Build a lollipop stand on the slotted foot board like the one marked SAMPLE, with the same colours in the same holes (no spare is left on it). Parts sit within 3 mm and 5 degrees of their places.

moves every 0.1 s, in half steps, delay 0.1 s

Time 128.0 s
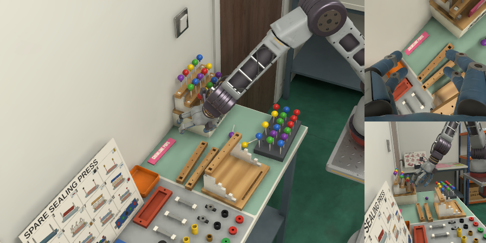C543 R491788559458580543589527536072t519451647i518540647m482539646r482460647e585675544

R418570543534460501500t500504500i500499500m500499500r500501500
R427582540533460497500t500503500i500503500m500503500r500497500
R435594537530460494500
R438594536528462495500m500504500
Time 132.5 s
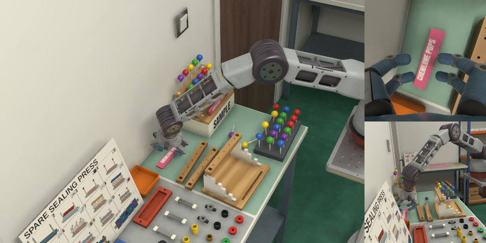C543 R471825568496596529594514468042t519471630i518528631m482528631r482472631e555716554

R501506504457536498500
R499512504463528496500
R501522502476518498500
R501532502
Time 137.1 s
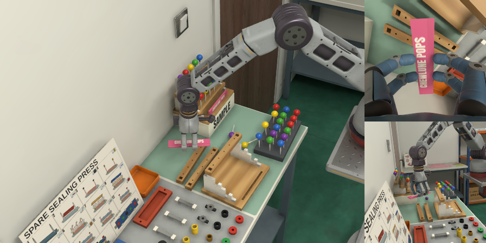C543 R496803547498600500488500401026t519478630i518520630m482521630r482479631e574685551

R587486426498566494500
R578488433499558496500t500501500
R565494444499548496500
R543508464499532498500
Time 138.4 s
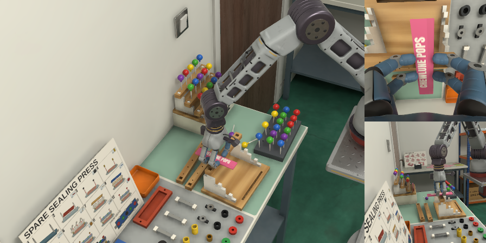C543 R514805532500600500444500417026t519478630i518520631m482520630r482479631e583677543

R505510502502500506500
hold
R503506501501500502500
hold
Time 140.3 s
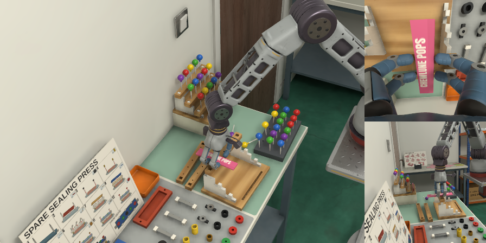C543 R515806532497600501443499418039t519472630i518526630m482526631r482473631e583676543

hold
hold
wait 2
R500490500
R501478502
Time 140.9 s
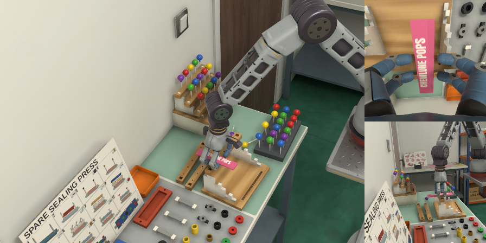C543 R515805532497600501443499418040t519472631i518528630m482529631r482472631e584676543

R501472502
R501476502
R500484500
hold
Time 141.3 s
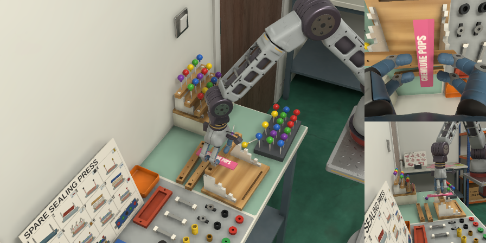C543 R515800532497600501443499418040t519472631i518528630m482529631r482472631e586674544

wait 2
Rt500498502i500502502m500502502r500498502
Rt500490509i500512510m500511510r500489510
Rt500476515i500528516m500528516r500472516
Rt500461513i500534514m500534514r500466514
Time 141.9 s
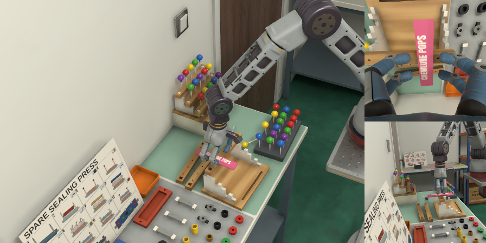C543 R515800532497600501443499418064t519461640i518541640m482541641r482460641e586674544

Rt500470507i500529507m500529507r500471507
Rt500481501m500517501r500483501
Rt500491499i500511499m500510499r500490499
Ri500506499
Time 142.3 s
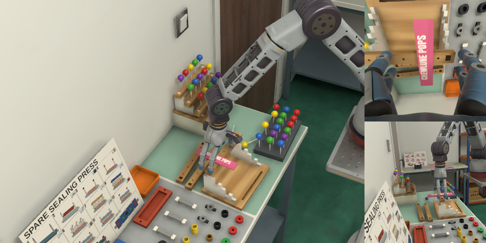C543 R515800532497600501443499418126t519428647i518570647m482571647r482429647e586674544

hold
hold
R501496502496512499500t500507500i500496500m500496500r500504500
R499492504490524497500t500511500i500492500m500493500r500507500
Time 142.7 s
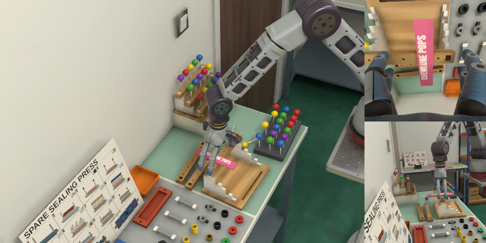C543 R515800532497600500439498421126t519430647i518572647m482571647r482429647e586674544

R498486507485538493500t500511500i500490500m500490500r500510500
R498484507480546490500t500509500i500489500m500490500r500510500
R499482509477550489500t500506500i500489500m500490500r500511500
R499482509477550489500t500505500i500489500m500489500r500511500
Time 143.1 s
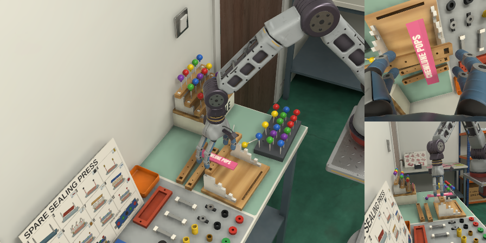C543 R515797533501599489420494440103t519441647i518560647m482560647r482440647e586673548

R499484511476550487500t500505500i500489500m500489500r500511500
R500488513476550485500t500505500i500489500m500489500r500511500
R499492515475550483500t500506499i500489500m500489500r500511500
R497494516475550483500t500507499i500488500m500489500r500511500
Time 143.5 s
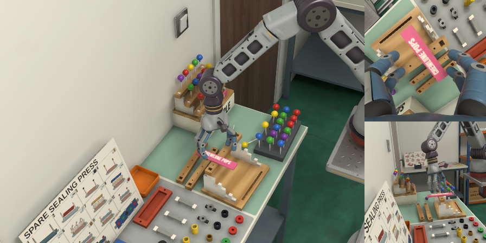C543 R515794535504596472404496472084t519447647i518547647m482547647r482453647e585674554

R498496520475548481500t500508500i500488500m500489500r500511500
R498498520475548481500t500509500i500488500m500489500r500512500
R499500522474548479500t500509500i500488500m500488500r500512500
R499502522474546479500t500509500i500488500m500488500r500512500
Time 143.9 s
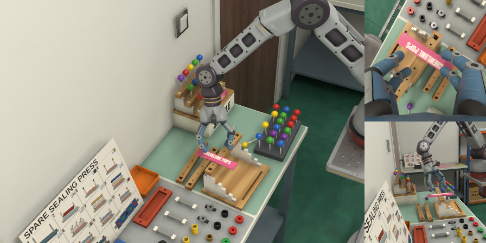C543 R514793538504589454400507506059t519458647i518533647m482534647r482467647e584675561

R499504522474546479500t500509500i500488500m500488500r500512500
R498502520473546477500t500510500i500495500m500489500r500506500
R499502522471544478500t500510500i500495500m500494500r500506500
R499504522471544478500t500511500i500496500m500496500r500504500
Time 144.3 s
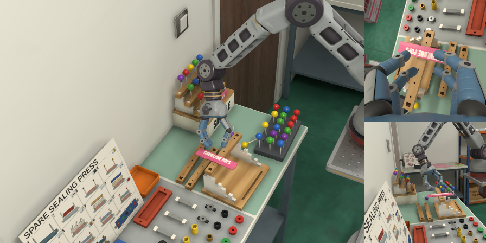C543 R514793542499579438409526534038t519469647i518523647m482522647r482477647e581678569

R501502521471544478500t500511500
R500502519469542477500t500503499i500494498m500494498r500506498
R499502522469542477500t500501500i500499500m500499500r500501500
R500504519468542475500t500502500
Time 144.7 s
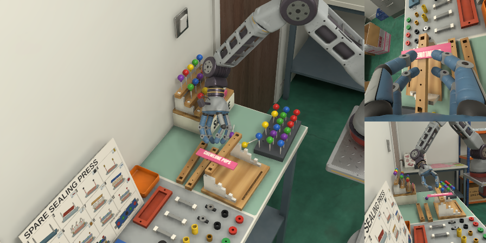C543 R513794546490565425428548551025t519477646i518518646m482518646r482482646e580682576

R502504518468542475500t500505499i500497499m500497499r500504499
R501508516466540476500t500501500i500501500m500501500r500499500
R501510515466538476500t500501500i500499500m500500499r500501500
R500510513466538474500i500503501m500502501r500497501
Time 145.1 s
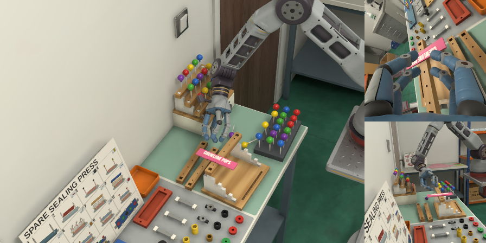C543 R513794549478550416454570554022t519480646i518518646m482518646r482482646e579685583

R501514510465538472500
R501514510466536474500
R501518508466536474500
R502518506463536473500
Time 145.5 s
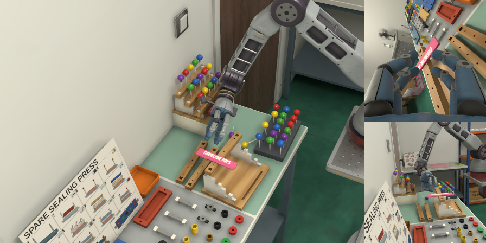C543 R513796551464535414481588543023t519481646i518520647m482519647r482480647e576691588

R501520504463536473500
R500520500466532474500
R496520493471528478500
R491518486477522483500
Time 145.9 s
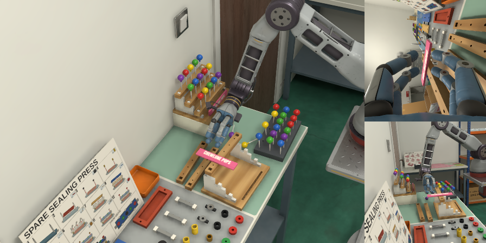C543 R512800551450523417506597523023t519481646i518520647m482519647r482480647e573696591

R486514477
R483510476495504498500
R488504483
R496502493
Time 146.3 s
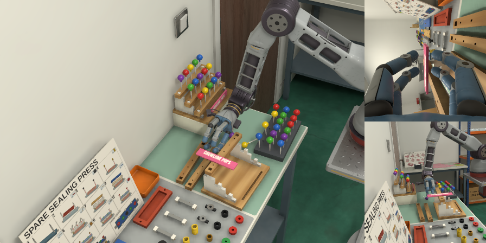C543 R509802547446520418511598516023t519481646i518520647m482519647r482480647e570699588

hold
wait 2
R491500486501500497500
R485502474501500496500
R480504467
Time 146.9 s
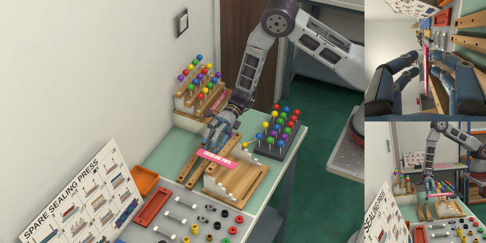C543 R508802545446521418512598517023t519481646i518520647m482519647r482480647e569699586

R482506472
R488504483
hold
hold
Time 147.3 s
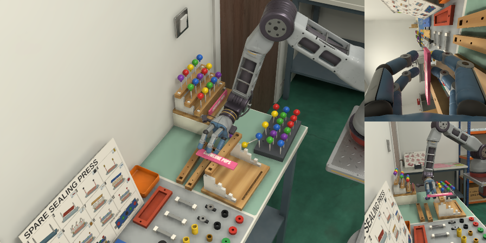C543 R505803541446521418513598517023t519481646i518520647m482519647r482480647e568700583

Rt500501500i500498500m500497500r500502500
Rt500504500i500495500m500494500r500506500
Rt500504500
Rt500504500i500495500m500494500r500506500
Rt500504501i500495500m500494500r500506500
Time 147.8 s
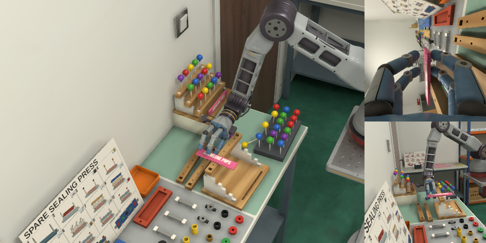C543 R505803541446521418513598517015t519485646i518515647m482514647r482486647e568700583

Rt500504501i500495500m500494500r500506500
Rt500505500i500495500m500494500r500506500
Rt500506500i500495500m500493500r500506500
Rt500506499i500495500m500499499r500501499
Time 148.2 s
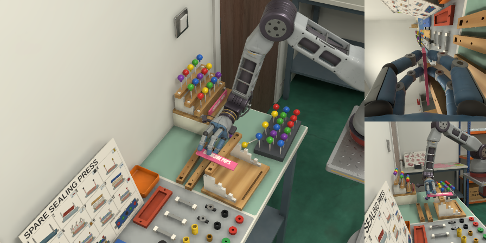C543 R505803541446521418513598517005t519489647i518510647m482510648r482490648e568700583

Rt500502499i500498499m500495498r500504498
Rt500504497i500493496m500490495r500510495
Rt500507496i500488494m500485493r500514494
Rt500510496i500486494m500483492r500517493
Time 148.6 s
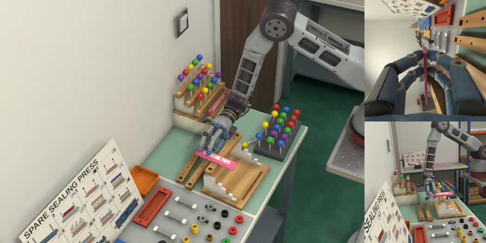C543 R505803541446521418513598517002t519491647i518509646m482509648r482491647e568700583

Rr500516493
Rt500509496
hold
hold
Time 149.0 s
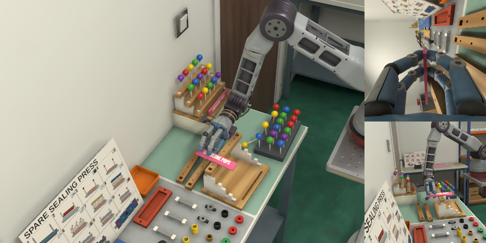C543 R505803541446521418513598517001t519491646i518509646m482508647r482492647e568700583

R502474499502498499500
R505446496506494498500
R513426487519478500500
R522430478532462500500
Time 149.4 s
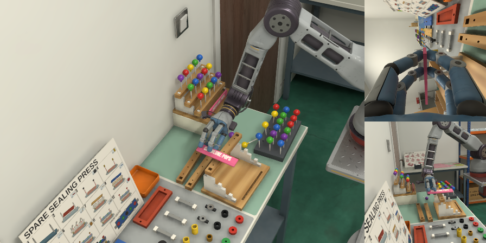C543 R507795540451526417513597522001t519491646i518508646m482508647r482492647e573692581

R536446464542450498500
R550468455547448496500
R555486450549450496500
R558492448550452498500
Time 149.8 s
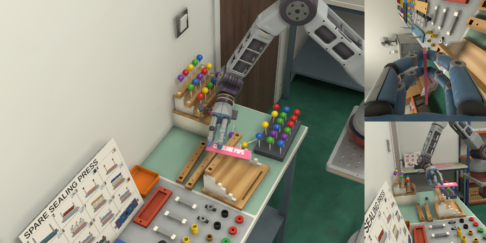C543 R517788531481552417501585553001t519491646i518508646m482508647r482492647e582678572

R556498447551452500500
R554500448549452502500
R549508451551452506500
R544516455549452508500
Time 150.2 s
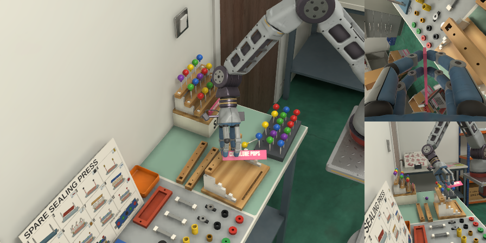C543 R529789521506580441474559577001t519491646i518508646m482508647r482492647e590670559

R539528459550452510500
R533542466550454510500
R526556470549452513500
R519568476547452513500
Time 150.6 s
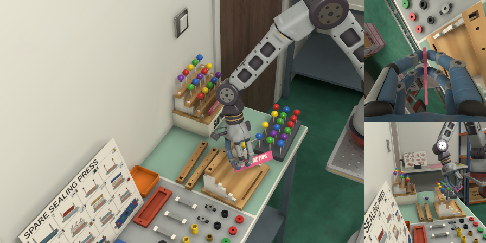C543 R535797516513594470448532579001t519491646i518508646m482508647r482492647e592669545

R514580480543450515500
R514586485541452514500
R511582488532458512500
R508568491523466511500
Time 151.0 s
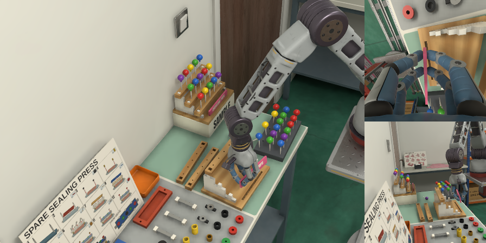C543 R538814513509600500423507563001t519491646i518508646m482508647r482492647e587676532

R505554496513480506500
R504542499
R501526502
hold
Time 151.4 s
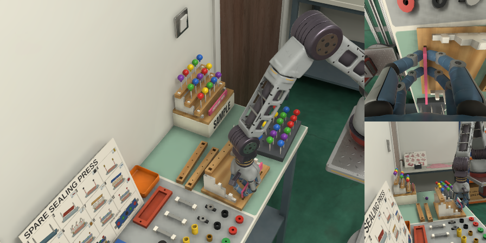C543 R539823513506600506417501556001t519491646i518508646m482508647r482492647e583681528

hold
R500500500
hold
R500502500501500502500
R503504503503500503500
R506508504503500503500
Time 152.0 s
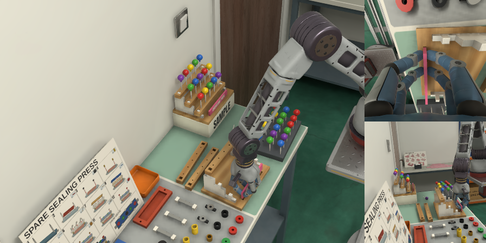C543 R539823513505600507417500556001t519491646i518508646m482508647r482492647e583681528

R505508502503500503500
R503506501
hold
hold
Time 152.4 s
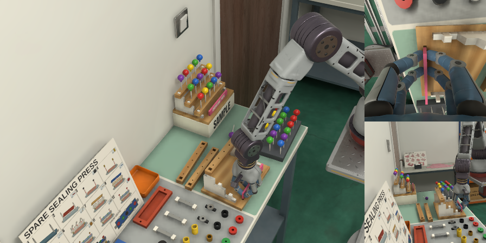C543 R539824514503600508417498556001t519491646i518508646m482508647r482492647e583681527

hold
R501502502
R501506502503500501500i500486494m500485494
R501508502
R500508500
R500506500
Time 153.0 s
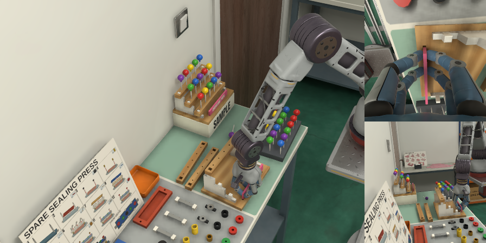C543 R539825514503600509417497556001t519491646i518508646m482508648r482492647e582682527

R500508500
R500506500
hold
hold
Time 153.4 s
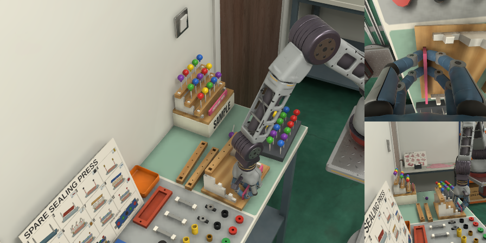C543 R539827514503600509417497556001t519491646i518508646m482508648r482492647e582682526

hold
R499500498
R499500496
R498500494498500501500
R499502496497500503500
R500502500495500504500
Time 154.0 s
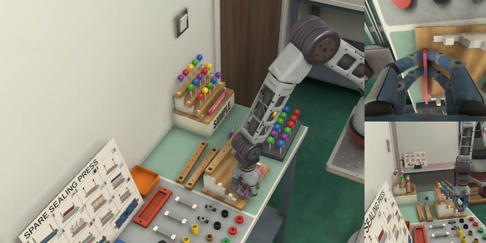C543 R539827514502600509417497556001t519491646i518508646m482508648r482492647e582682526

R501504502493500504500
R501506502493500504500
R501506502493500504500
hold
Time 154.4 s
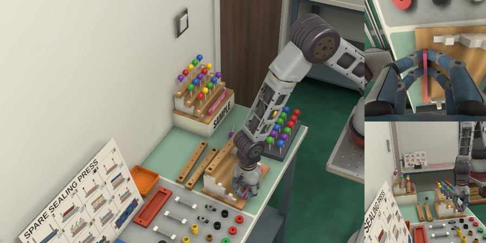C543 R539828514499600505417497556001t519491646i518508646m482508648r482492647e582682528

hold
hold
Rt500505498i500493497m500492497r500508497
Rt500499500i500499500m500499500r500501500
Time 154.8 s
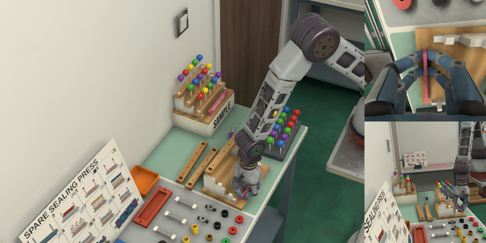C543 R539828514499600503418497556004t519490647i518510647m482510648r482490648e582682528

Ri500501500m500501500r500499500
hold
Rt500499500i500501500m500501500r500499500
Ri500501500
Rt500495499i500505499m500505499r500495499
Rt500494500i500506500m500507499r500493499
Rt500496500i500505500m500506499r500495499
Rm500503499
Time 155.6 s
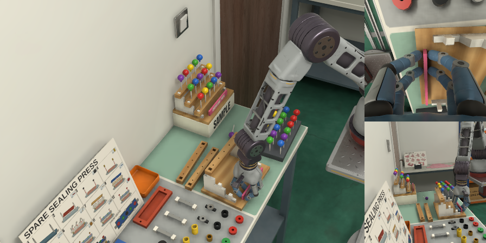C543 R539828514499600503418497556014t519485646i518515646m482515647r482485647e582682528

hold
hold
R500474500t500496500i500504500m500503500r500496500
R497444503500498500500t500493500i500507500m500507500r500493500
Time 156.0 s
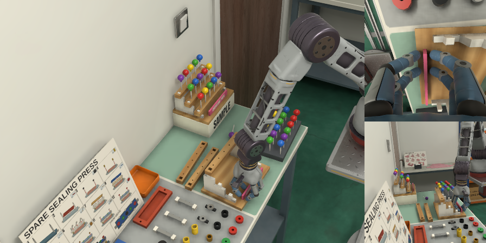C543 R539827514499600503418497556017t519483647i518517647m482517646r482483646e583681528

R489412512501496502500t500491500i500509500m500509500r500491500
R479402526500496500500i500507500r500493500
R462402545
R447416561499500498500
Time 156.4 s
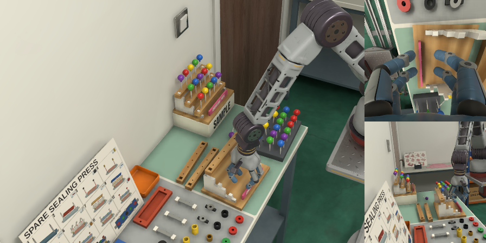C543 R535808519498600503416497555035t519475647i518525647m482525646r482475646e592671535

R438428572499502498500
R437434575497504497500
R441450569
R448472558497502499500
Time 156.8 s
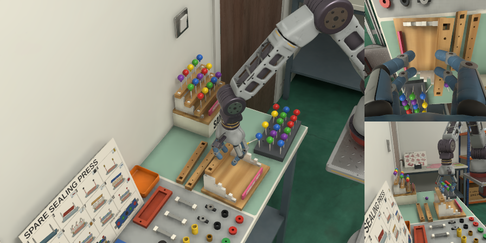C543 R523795533500600501417499556035t519474647i518526647m482526646r482474646e592669544

R467504534
R486528515
R500528500
hold
